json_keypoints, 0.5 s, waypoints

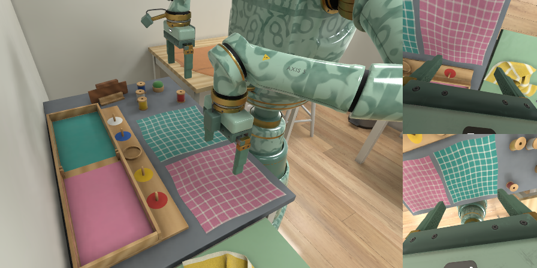R 343 -61 240, 0 0 -100, 0 -100 0, 110. L 385 261 172, 0 0 -100, 0 100 0, 110. Base. Camera 639 601 545, -40 -68 -61, -88 48 4
{"right": {"points": [343.6, -61.1, 360.0, 343.4, 4.1, 240.1, 343.5, -125.9, 239.9]}, "left": {"points": [385.1, 261.3, 291.8, 385.0, 326.2, 171.8, 385.2, 196.2, 171.9]}, "base": [0.0, 0.0, 0.000]}

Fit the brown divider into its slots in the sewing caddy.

{"right": {"points": [370.3, -130.3, 331.2, 380.1, -72.6, 212.9, 384.7, -182.4, 210.8]}, "left": {"points": [379.9, 270.0, 283.9, 393.9, 324.0, 163.8, 365.5, 215.7, 164.0]}, "base": [0.0, 0.0, 0.001]}
